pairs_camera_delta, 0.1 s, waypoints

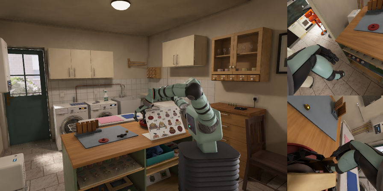R -4 210 2022, -2 94 35, -99 3 -13, 12, tips 13 26 104, 18 51 105, 3 51 105. L -21 161 1172, 7 92 39, 97 -15 17, 30, tips 12 -18 104, 18 -60 105, 3 -61 105. Base. Camera 1474, -1 -99 -12

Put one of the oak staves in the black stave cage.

R: position x=+0 y=-1 z=-1 grip=+1 thumb thumb_x=+0 thumb_y=+0 thumb_z=+0 index index_x=+0 index_y=+2 index_z=+0 middle middle_x=+0 middle_y=+1 middle_z=+0 | L: position x=+0 y=+0 z=+0 rotation rx=+0.1 ry=+0.0 rz=+0.0 grip=-1 thumb thumb_x=+0 thumb_y=-1 thumb_z=+0 index index_x=+0 index_y=+0 index_z=+0 | base forward=+0 left=+0 turn_left=+0.0
